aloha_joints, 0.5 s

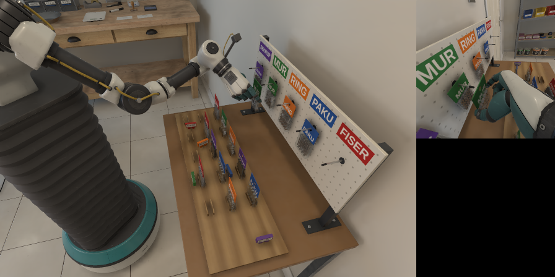R joints 30 24 66 -33 -84 135, 520 -592 234, 54 -45 -71, -64 -77 0, 39, tips 16 10 125, 16 83 126, 6 45 63, -10 43 56, -22 42 50. Torso joints 450. Base. Camera -147 -873 716, 56 42 -71, 59 -80 -1
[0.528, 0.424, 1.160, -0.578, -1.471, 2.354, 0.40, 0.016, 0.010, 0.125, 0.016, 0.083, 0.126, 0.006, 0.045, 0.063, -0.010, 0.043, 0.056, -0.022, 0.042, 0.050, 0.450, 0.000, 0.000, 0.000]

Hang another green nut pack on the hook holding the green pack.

[0.651, 0.426, 0.955, -0.600, -1.363, 2.362, 0.24, 0.018, 0.033, 0.122, 0.017, 0.060, 0.123, 0.006, 0.045, 0.063, -0.010, 0.043, 0.056, -0.021, 0.042, 0.050, 0.450, 0.000, 0.000, 0.000]
